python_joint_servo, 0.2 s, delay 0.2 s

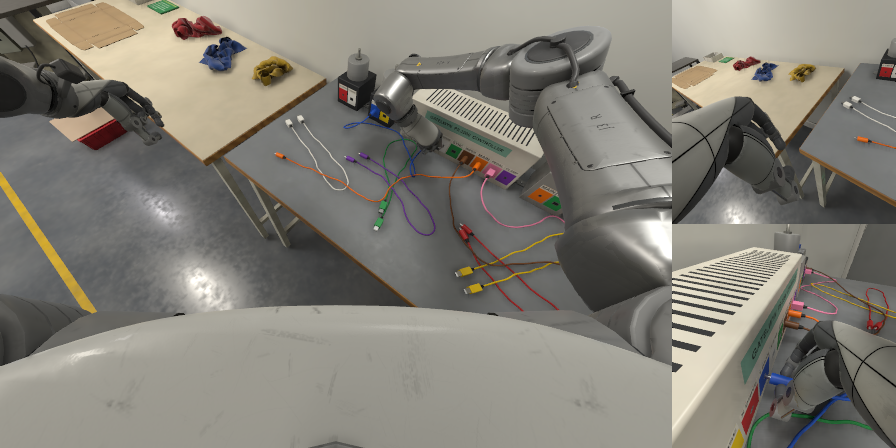R joints 83 34 -103 55 -102 98 2, 699 -300 852, 34 -32 -88, -69 -72 -1, 3, tips 17 37 122, 19 63 123, 7 49 68, -11 46 60. L joints 91 107 -99 117 -94 36 -124, 532 389 1048, 9 -33 -94, -97 -26 0, 13, tips 16 -30 122, 18 -71 124, 6 -47 80, -11 -43 71. Torso joints 710. Base. Head 0 62. Camera 120 2 1390, 47 0 -88, 0 -100 0
right.servo_j([1.455, 0.593, -1.796, 0.957, -1.783, 1.707, 0.031])
right.gripper.move(0.003)
right.move_thumb(0.017, 0.037, 0.122)
right.move_index(0.019, 0.063, 0.123)
right.move_middle(0.007, 0.049, 0.068)
right.move_ring(-0.011, 0.046, 0.060)
left.servo_j([1.596, 1.869, -1.729, 2.036, -1.644, 0.631, -2.169])
left.gripper.move(0.013)
left.move_thumb(0.016, -0.030, 0.122)
left.move_index(0.018, -0.071, 0.124)
left.move_middle(0.006, -0.047, 0.080)
left.move_ring(-0.011, -0.043, 0.071)
torso.move(0.710)
base.move(0.000, 0.000, 0.000)
head.move(-0.001, 1.081)

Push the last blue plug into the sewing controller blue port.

right.servo_j([1.456, 0.592, -1.795, 0.945, -1.783, 1.706, 0.019])
right.gripper.move(0.000)
right.move_thumb(0.018, 0.047, 0.118)
right.move_index(0.021, 0.053, 0.118)
right.move_middle(0.007, 0.048, 0.068)
left.servo_j([1.597, 1.868, -1.729, 2.036, -1.645, 0.632, -2.168])
left.move_thumb(0.016, -0.029, 0.122)
